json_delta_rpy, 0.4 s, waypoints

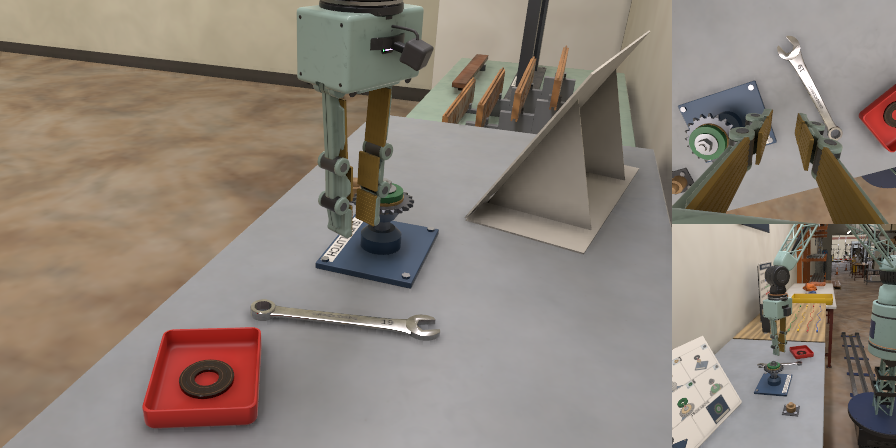R 671 536 123, 0 0 -100, -45 -89 0, 36. Camera 874 -124 457, -29 84 -46, 94 33 2

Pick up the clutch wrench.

{"arm": {"position": {"x": -0.8, "y": -58.7, "z": -50.8}, "rotation": {"roll": -0.2, "pitch": -0.2, "yaw": 32.0}}}
